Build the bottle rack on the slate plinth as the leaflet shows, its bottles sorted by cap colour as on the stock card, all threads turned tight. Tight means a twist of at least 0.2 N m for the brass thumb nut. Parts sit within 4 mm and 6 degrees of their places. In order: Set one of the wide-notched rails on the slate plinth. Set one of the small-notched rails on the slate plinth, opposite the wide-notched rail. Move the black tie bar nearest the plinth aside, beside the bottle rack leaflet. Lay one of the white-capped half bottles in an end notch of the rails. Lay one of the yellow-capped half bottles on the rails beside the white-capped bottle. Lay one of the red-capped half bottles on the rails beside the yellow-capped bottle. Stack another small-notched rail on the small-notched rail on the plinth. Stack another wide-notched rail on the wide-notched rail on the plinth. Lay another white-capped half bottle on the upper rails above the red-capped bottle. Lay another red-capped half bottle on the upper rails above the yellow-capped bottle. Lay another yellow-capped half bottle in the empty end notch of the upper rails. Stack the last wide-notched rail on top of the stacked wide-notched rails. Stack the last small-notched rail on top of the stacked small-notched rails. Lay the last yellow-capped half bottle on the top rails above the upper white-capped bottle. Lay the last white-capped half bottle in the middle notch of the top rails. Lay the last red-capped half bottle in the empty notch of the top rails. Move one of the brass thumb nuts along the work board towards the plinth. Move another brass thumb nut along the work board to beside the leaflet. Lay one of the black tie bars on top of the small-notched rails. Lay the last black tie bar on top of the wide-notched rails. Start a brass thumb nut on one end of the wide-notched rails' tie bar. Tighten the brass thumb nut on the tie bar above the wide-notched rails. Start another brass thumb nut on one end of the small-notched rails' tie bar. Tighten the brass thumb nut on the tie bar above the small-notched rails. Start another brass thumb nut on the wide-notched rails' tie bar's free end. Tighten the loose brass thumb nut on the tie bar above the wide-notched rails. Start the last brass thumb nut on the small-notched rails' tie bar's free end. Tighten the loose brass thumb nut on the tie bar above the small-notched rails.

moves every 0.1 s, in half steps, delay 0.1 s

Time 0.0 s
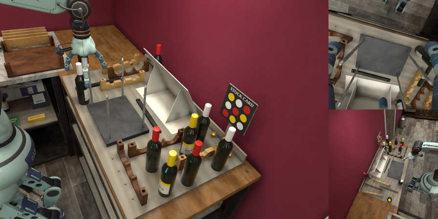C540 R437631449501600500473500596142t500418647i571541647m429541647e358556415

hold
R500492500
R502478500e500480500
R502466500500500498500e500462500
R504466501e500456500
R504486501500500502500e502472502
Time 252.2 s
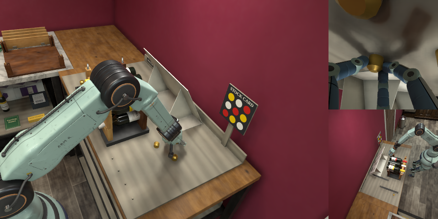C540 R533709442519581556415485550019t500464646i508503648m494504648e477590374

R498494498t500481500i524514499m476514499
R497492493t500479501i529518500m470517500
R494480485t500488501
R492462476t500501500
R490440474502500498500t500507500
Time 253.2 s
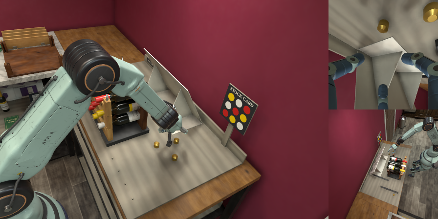C540 R530678441529573562417487555070t500457647i537521647m463521647e462571365

R500394528514512486500
R502394529511512483500
R508394528509512483500
R512394528509512483500
R517396531509512483500
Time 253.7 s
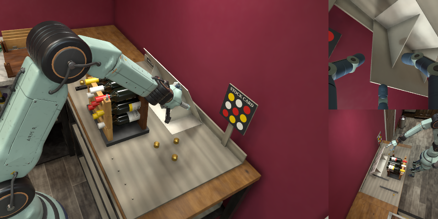C540 R532649448546561565423492563070t500457647i537521647m463521647e450561360

R519400531507512483500
R518410527504510485500
R515428521504508488500
R510460512
R506486503500502498500
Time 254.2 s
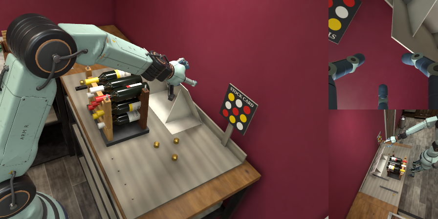C540 R536629454558552563428498569070t500457647i537521647m463521647e445559358

R504496501
hold
R500498500500500500500
R500500500
B500502500
B500505500
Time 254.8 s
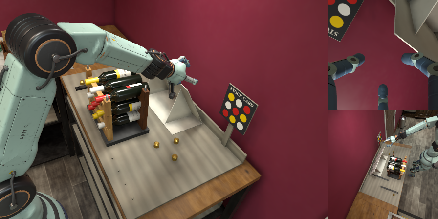C540 R536628455558552563428498569070t500457647i537521647m463521647e444559359

B500508500
B500512500
B500515500
B500518500
B500521501
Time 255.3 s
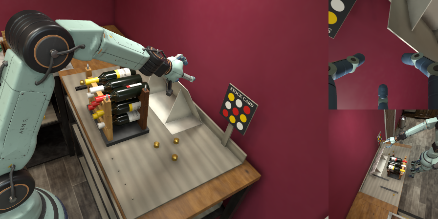C540 R533628460558552563428498569070t500457647i537521647m463521647e441559365

B500523501
B500526500
B500529500
B500531501
B500533501
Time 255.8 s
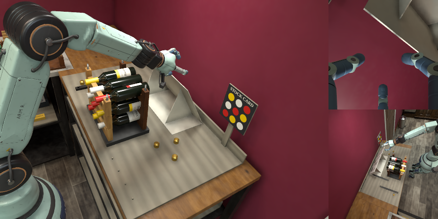C540 R526628473558552563427498569070t500457647i537521647m463521647e434559377

B500534500
B500536500
B500538501
B500539501
B500539500
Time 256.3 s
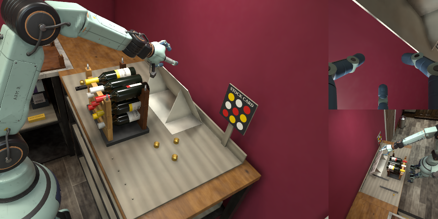C540 R515628491558552563427498569070t500457647i537521647m463521647e424559395

B500539500
B500539501
B500540501
B500539501
B500538500
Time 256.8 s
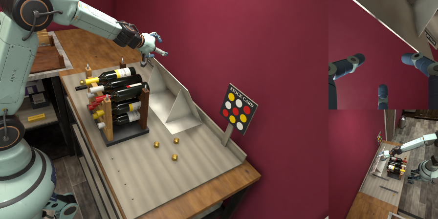C540 R505628510558552563427498568070t500457647i537521647m463521647e414559413

B500537500
B500536501
B500534501
B500533500
B500531500
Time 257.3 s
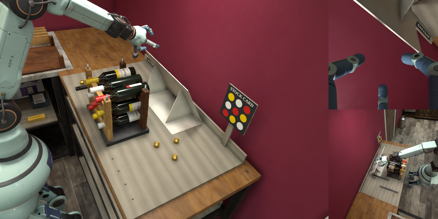C540 R494628528558552563427498568070t500457647i537521647m463521647e404559430

B500529501
B500526501
B500523500
B500521500
B500518500
